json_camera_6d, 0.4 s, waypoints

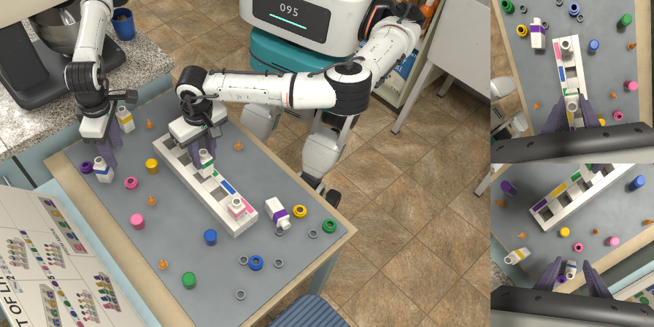R -329 -28 1098, 0 57 82, -6 82 -57, 54. L -103 -11 1088, 0 57 82, -78 52 -36, 33. Base. Camera 1019, 1 -57 -82
{"right": {"position": [-0.329, -0.028, 1.098], "rotation": [0.998, 0.048, -0.029, -0.056, 0.821, -0.568], "gripper": 0.054}, "left": {"position": [-0.103, -0.011, 1.088], "rotation": [0.631, 0.637, -0.442, -0.776, 0.522, -0.355], "gripper": 0.033}, "base": [0.000, 0.000, 0.000]}

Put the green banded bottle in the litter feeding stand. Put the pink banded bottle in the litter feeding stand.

{"right": {"position": [-0.377, -0.028, 1.101], "rotation": [0.993, 0.106, -0.057, -0.120, 0.815, -0.568], "gripper": 0.054}, "left": {"position": [-0.112, -0.008, 1.095], "rotation": [0.655, 0.623, -0.428, -0.756, 0.535, -0.378], "gripper": 0.027}, "base": [0.000, 0.000, 0.000]}
